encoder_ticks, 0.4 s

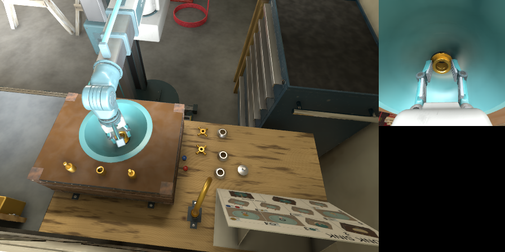R joints 86 90 91 92 0 -90 148, 95 -642 118, 0 0 -100, -81 -59 0, 42. Torso joints 632. Camera 362 -970 823, -3 49 -87, 99 11 3
3027,3075,91,92,2050,1024,3733,42,632

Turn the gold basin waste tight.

3029,3075,91,92,2050,1024,3654,53,632
